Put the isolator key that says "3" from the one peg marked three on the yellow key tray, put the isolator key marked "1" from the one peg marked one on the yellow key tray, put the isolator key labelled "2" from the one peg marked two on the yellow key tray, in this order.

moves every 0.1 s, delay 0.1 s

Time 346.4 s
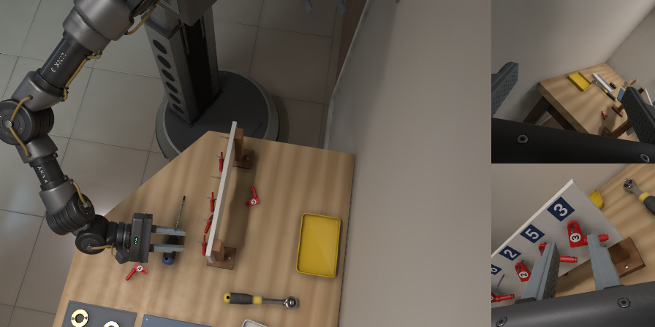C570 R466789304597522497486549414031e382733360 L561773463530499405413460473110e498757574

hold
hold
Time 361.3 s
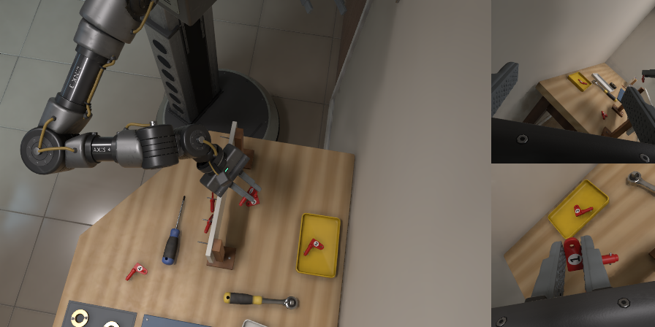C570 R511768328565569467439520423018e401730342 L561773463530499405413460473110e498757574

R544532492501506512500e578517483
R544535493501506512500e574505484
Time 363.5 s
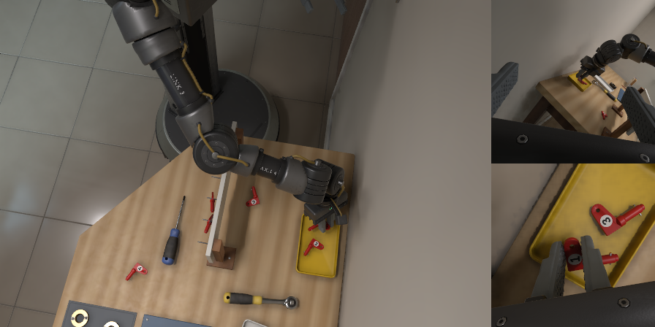C570 R560823320514592463418490444018e487742348 L561773463530498405413460473110e498757574

R500512500500500500513
R500507501
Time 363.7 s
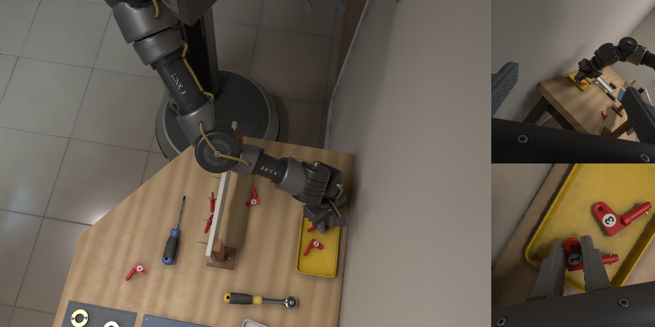C570 R560826319514592463418490444018e488743349 L561773463530498405413460473110e498757574

hold
R500500500
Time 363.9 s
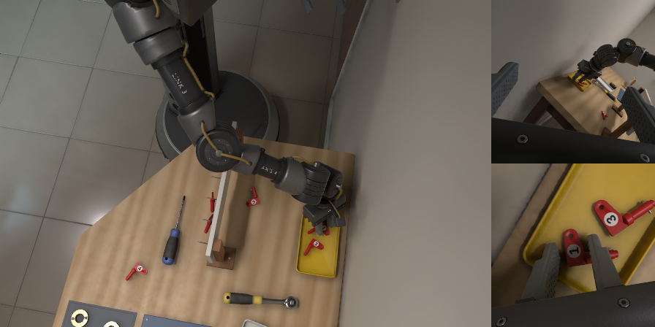C570 R560826320514592463418490444031e488743349 L561773463530498405413460473110e498757574

hold
hold
R500493501
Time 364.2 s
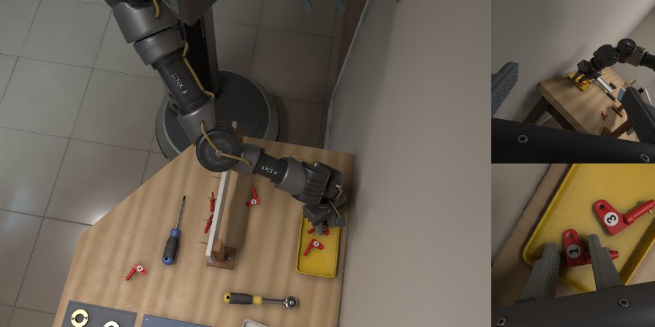C570 R560826320514592463418490444031e488743349 L561773463530498405413460473110e498757574

R499486502
R496474503500498498500
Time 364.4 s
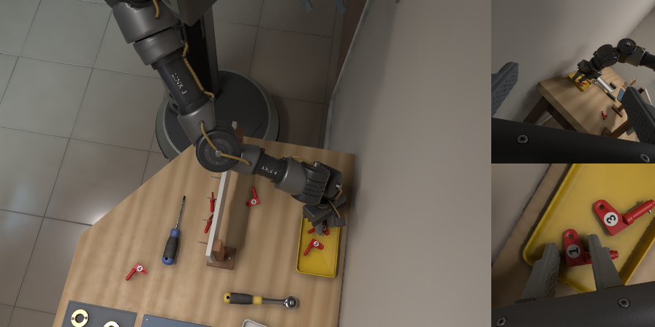C570 R560826320514592463418490444031e487743349 L561773463530498405413460473110e498757574

R492466504499497496500
R483458504498495493500
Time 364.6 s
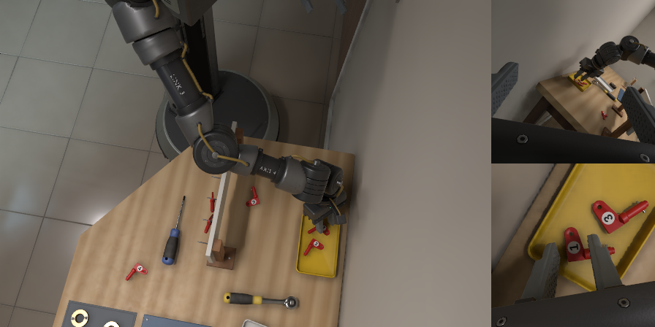C570 R559819321516591463418491443031e482742345 L561773463530498405413460473110e498757574

R474455505498493491500
R466455504497493489500
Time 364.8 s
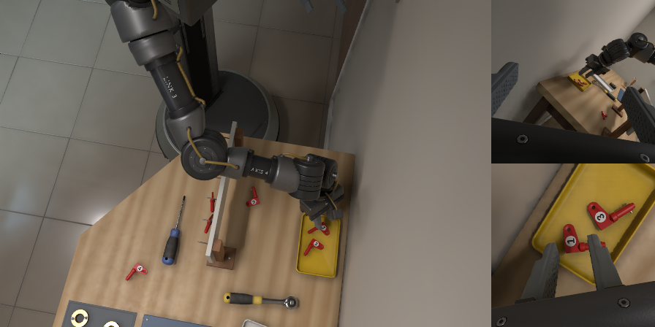C570 R555810322523590462420495440031e472741340 L561773463530498405413460473110e498757574

R463457504497493488500
R461459504498493487500
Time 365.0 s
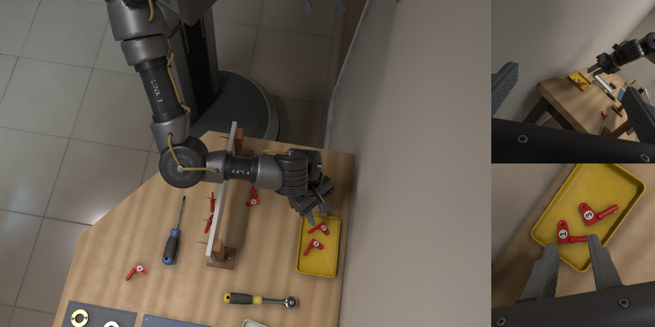C570 R548801323532586461423499436031e460740336 L561773463530498405412460473110e498757574

R460461504499492487500
R458463505499492487500
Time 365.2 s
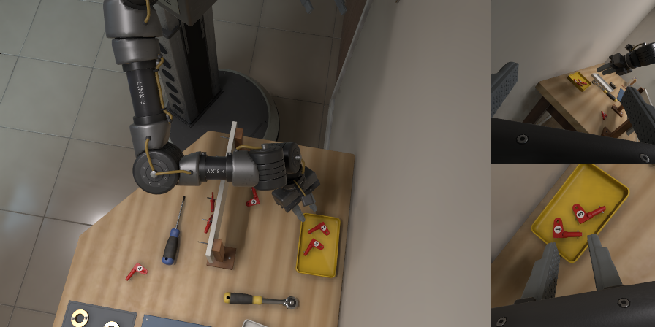C570 R540793323542582462427506432031e446737333 L561773463530498405412460473110e498757574

R457464506499493487500
R455466506499493487500
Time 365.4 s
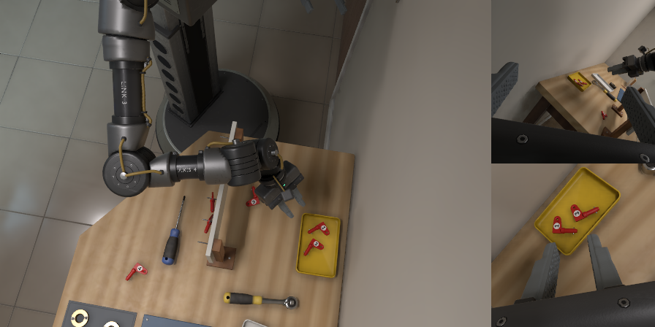C570 R532785324551578463431511428031e431732331 L561773463530498405412460473110e498757574

R454469506500492486500
R451471507500492486500
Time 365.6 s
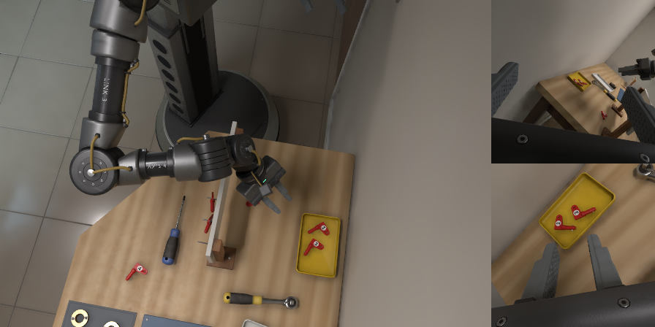C570 R522779326559573465436517425031e414725332 L561773463530498405412460473110e498757574

R450473507500492486500
R449476508500492486500
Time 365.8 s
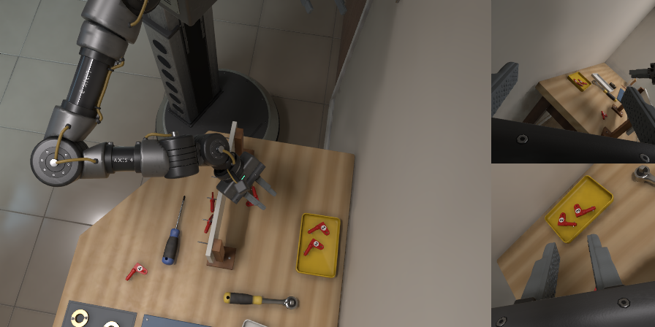C570 R512773327567567469441523422031e399712334 L561773463530498405412460473110e498757574

R450480507500492485500
R450486507500492485500
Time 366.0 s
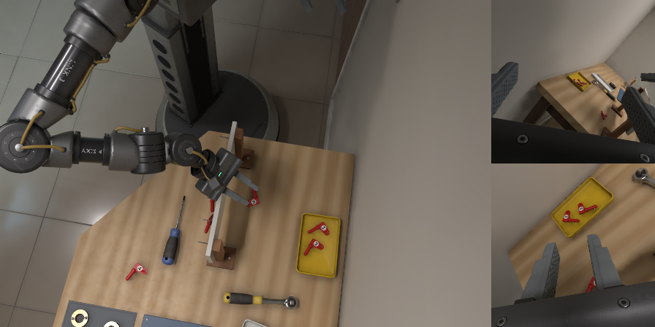C570 R502769329575561473448528419031e392695336 L561773463530498405412460473110e498757574

R447492506500493485500
R447502505501493486500
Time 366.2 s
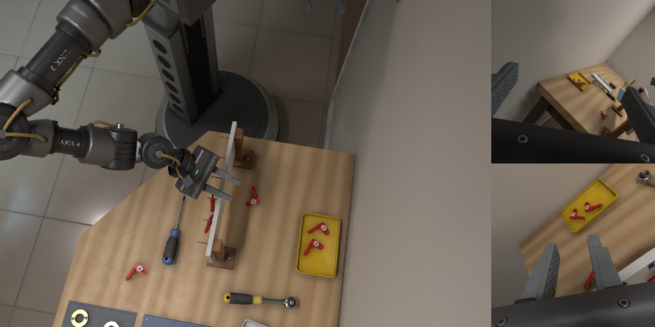C570 R492766331582553478456534417031e392683335 L561773464530498405412460473110e498757574

R448513504501493486500
R458528504501492486500
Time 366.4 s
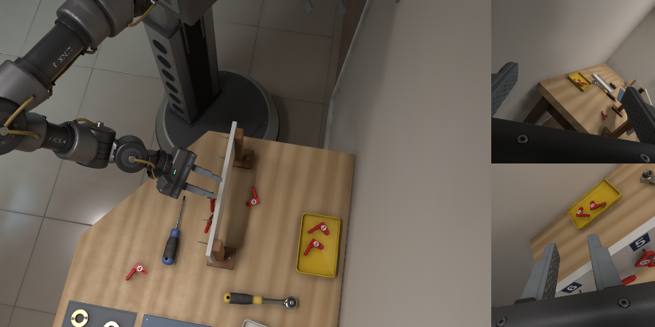C570 R481767332587545482463538415031e392682335 L561773464530498405413460473110e498757574

R471541503502492486500
R488545501502493487500
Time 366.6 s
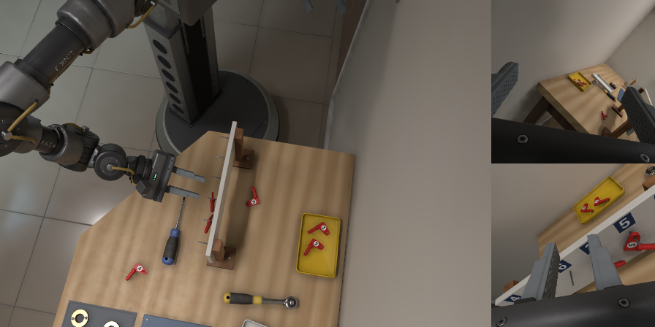C570 R474773333592537488472542414031e389692337 L561773464530498405412460473110e498757574

R500541500502495489500
R506530499502496493500
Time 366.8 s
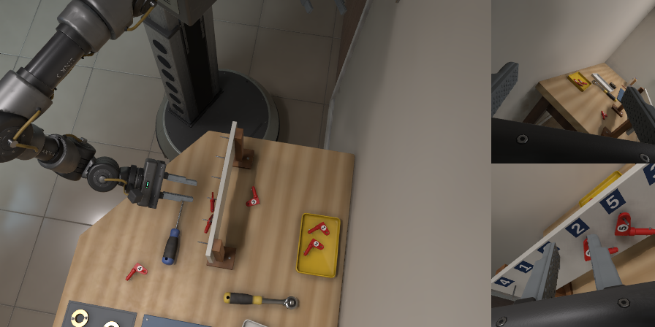C570 R472780333595530492478545414031e388699339 L561773463530498405412460473110e498757574

R506520499502498496500
R504510499500499498500
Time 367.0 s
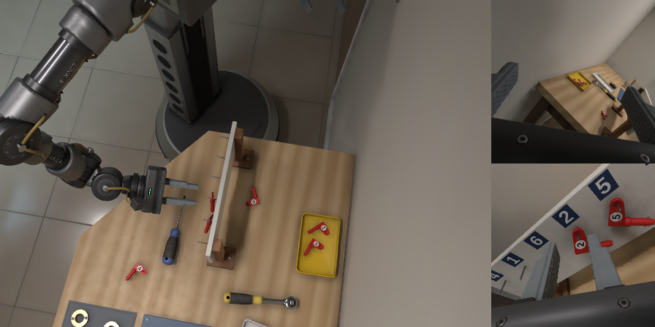C570 R473788332597524496484548414031e387711343 L561773463530499405412460473110e498757574

hold
R500500500500500500500
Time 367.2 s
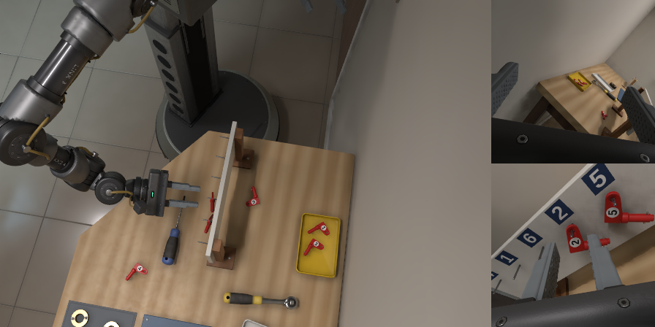C570 R474790333597523496485548414031e388713343 L561773463530499405413460473110e498757574

hold
hold
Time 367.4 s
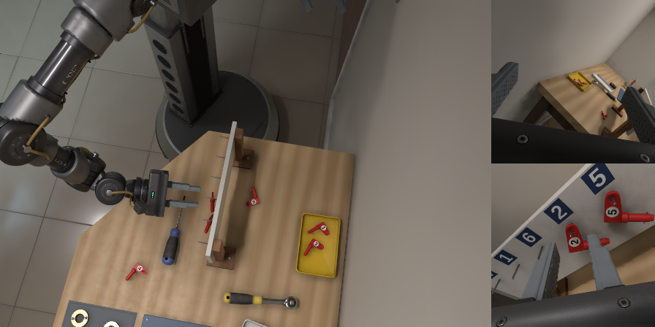C570 R474790332597523496485549414031e388713343 L561773463530498405413460473110e498757574

R506501500
R512503501499500500500
R517504500
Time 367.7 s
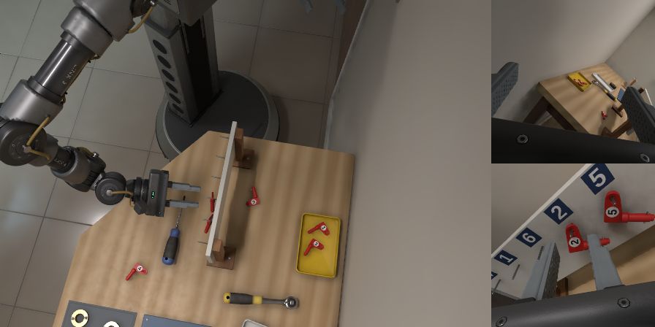C570 R475790333597523496485549414031e388714343 L561773463530498405413460473110e498757574

R519505500
R518504500
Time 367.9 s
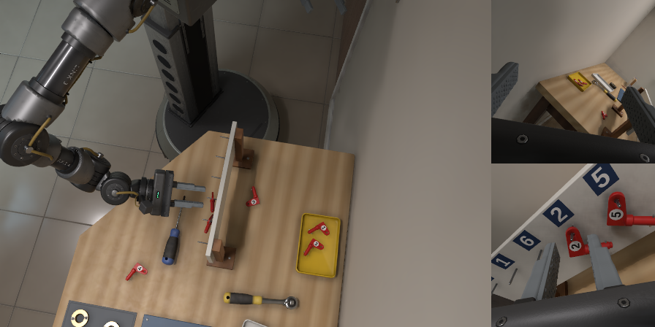C570 R479791333597522496485548413031e389716343 L561773463530498405413460473110e498757574

R514502500499500501500
R507501500
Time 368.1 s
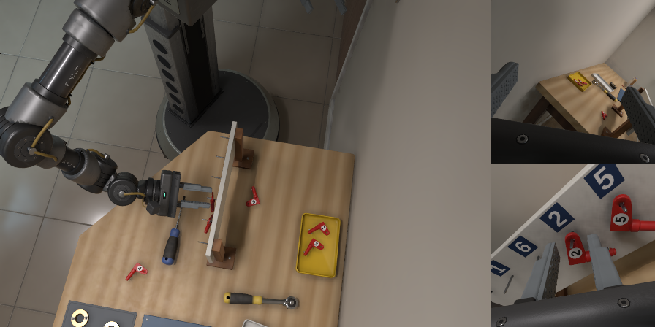C570 R482792333597522496485548413031e390718343 L561773463530498405413460473110e498757574

R503501500500500500500
hold
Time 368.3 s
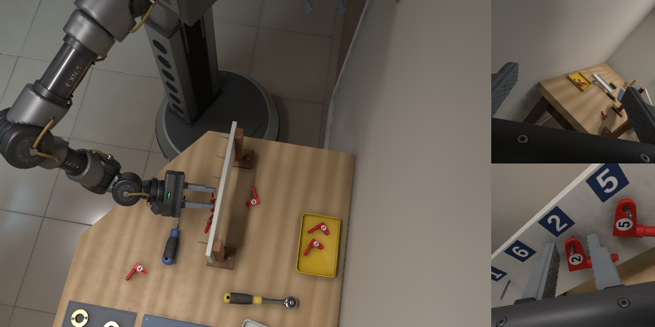C570 R484792333597523496485547413031e390718343 L561773463530498405413460473110e498757574

R500500500500500500469
hold
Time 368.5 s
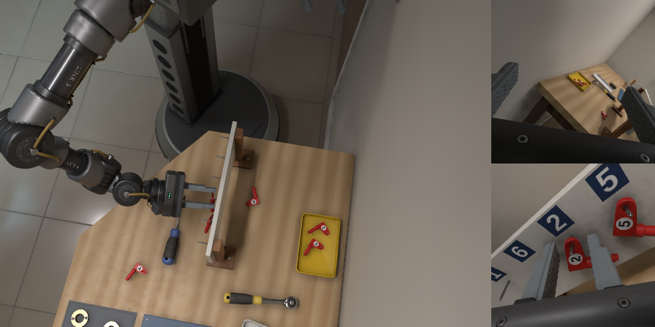C570 R484792332597523496485548413031e390718343 L561773463530498405413460473110e498757574

hold
hold
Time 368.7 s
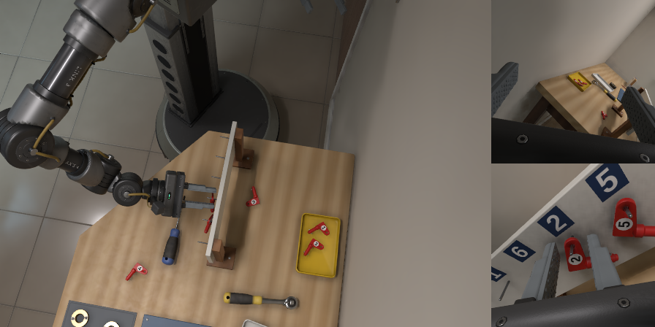C570 R484792332597523496485547413019e390718343 L561773463530498405413460473110e498757574

hold
hold
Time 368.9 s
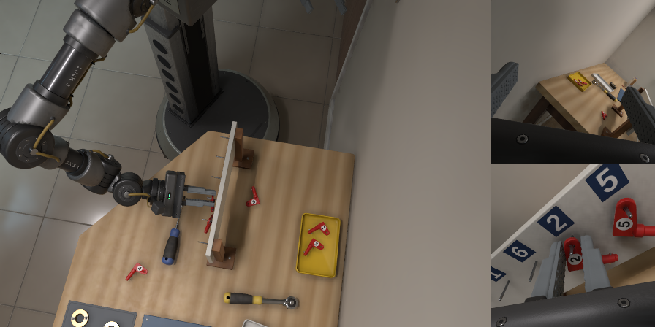C570 R484792332597523496485547413018e390718343 L561773463530498405413460473110e498757574

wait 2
R494499501
R489498502
R484497503
